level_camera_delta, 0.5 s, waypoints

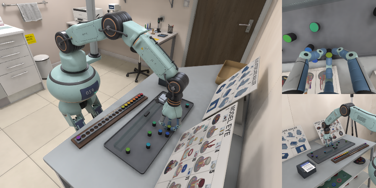R 154 577 536, -1 100 0, 95 1 30, 18, tips 0 -16 147, 14 9 147, -15 9 147. Base. Camera 604, 1 58 81, 100 -2 0

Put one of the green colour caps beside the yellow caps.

R483451509500496500482t500511495i486491492m512493494 B500500500
